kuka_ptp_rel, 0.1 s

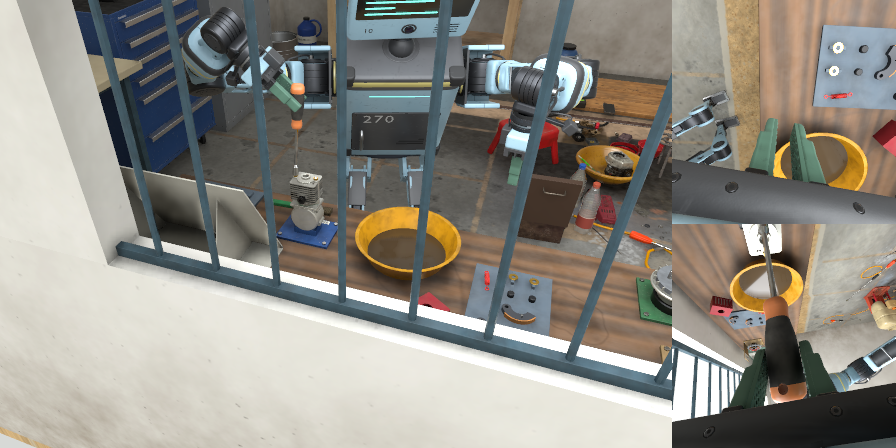R joints 145 58 -73 87 -48 89 -35, 516 -259 358, 14 71 -69, -98 20 0, 33. L joints 144 32 -92 74 104 -103 -76, 597 220 213, 1 0 -100, 87 -50 1, 16. Torso joints 305. Base. Camera 1619 -160 846, -80 -1 -60, -1 100 -1

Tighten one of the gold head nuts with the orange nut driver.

R: PTP_REL {A1 0.00, A2 0.27, A3 0.08, A4 0.11, A5 0.07, A6 0.15, A7 -0.05}
R: GRIP(0.3)
